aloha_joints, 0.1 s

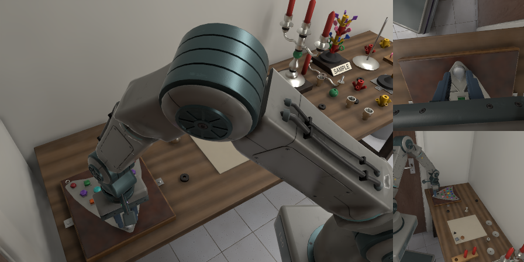R joints 2 44 -20 108 28 32 21, 525 -151 53, 0 0 -100, 88 47 1, 26. Torso joints 517. Base. Camera 381 229 746, -4 -70 -71, -100 3 2
[0.041, 0.773, -0.354, 1.890, 0.485, 0.561, 0.360, 0.24, 0.517, 0.000, 0.000, 0.000]

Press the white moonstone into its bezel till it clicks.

[0.041, 0.772, -0.354, 1.891, 0.485, 0.561, 0.360, 0.00, 0.517, 0.000, 0.000, 0.000]
